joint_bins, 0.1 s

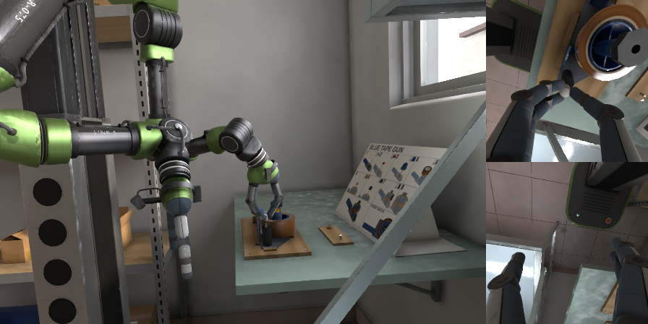R joints -40 -44 130 -37 -103 -69, 182 -220 107, 0 0 -100, -26 96 0, 126, tips 0 -75 146, 12 74 147, -12 74 147. L joints -42 -12 112 -34 -78 -121, 373 36 106, 0 0 -100, 96 27 0, 6, tips 0 12 145, 12 -11 146, -12 -11 146. Torso joints 702. Base. Camera 297 -811 338, 3 99 -10, 100 -3 -6

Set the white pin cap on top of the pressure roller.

128 128 128 128 128 128 255 128 128 128 128 128 128 128 128 128 128 128 126 128 129 129 0 128 128 128 128 128 128 128 128 128 128 128 128 128
